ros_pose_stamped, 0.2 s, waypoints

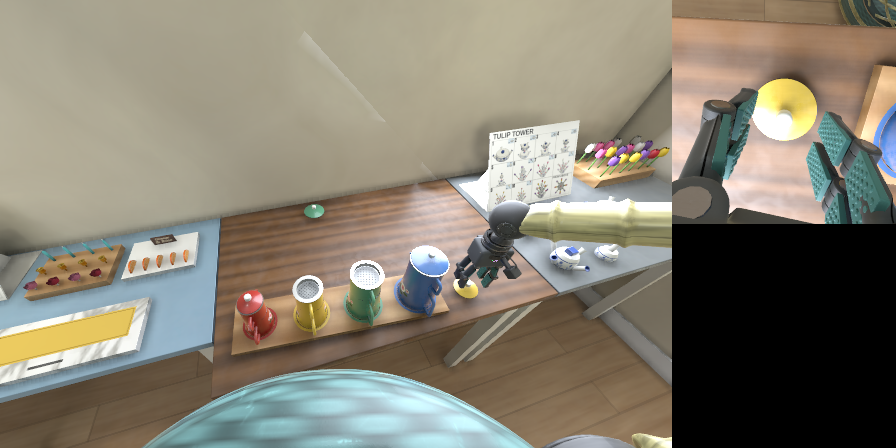R 520 -407 864, 0 0 -100, 1 100 0, 56. Base. Camera 131 -3 1488, 70 -2 -71, -3 -100 0
pose: {position: {x: 0.5199, y: -0.4071, z: 0.8642}, orientation: {x: -0.003, y: -1.000, z: 0.002, w: 0.002}}
gripper: {position: 0.0561}
base: {forward: 0.0000, left: 0.0000, turn_left: 0.000}

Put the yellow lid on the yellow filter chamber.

pose: {position: {x: 0.5189, y: -0.4062, z: 0.8443}, orientation: {x: -0.003, y: -1.000, z: 0.002, w: 0.002}}
gripper: {position: 0.0322}
